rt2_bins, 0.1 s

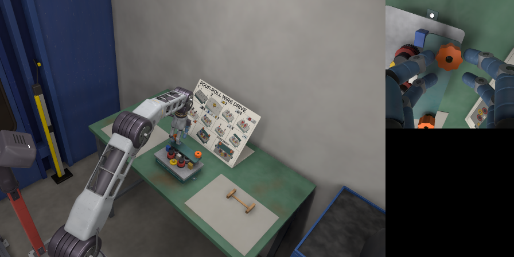R 966 200 114, 0 1 -100, 95 31 0, 37, tips 18 -27 146, 18 26 147, -18 25 147, -18 -26 147. Base. Camera 132 -569 1156, 59 48 -65, 69 -72 9

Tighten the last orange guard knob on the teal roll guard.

0 130 130 128 128 128 171 181 128 128 128 128 128 128 128 128 128 128 128 128 128 128 128
